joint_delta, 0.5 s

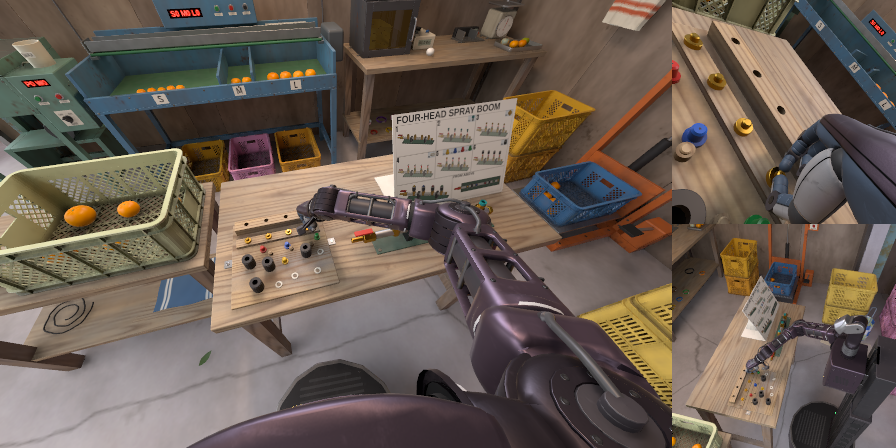R joints 63 26 -84 90 41 -55 44, 550 6 21, 0 0 -100, 88 48 0, 0, tips 15 29 90, 15 47 92, 5 36 57, -8 34 51, -17 33 46. Torso joints 662. Base. Head -9 52. Camera 126 -14 568, 61 -10 -79, -16 -99 0

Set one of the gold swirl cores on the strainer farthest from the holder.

R546568532583566450474500t500503499i500497499m500501499r500501498l500501499 B500500500
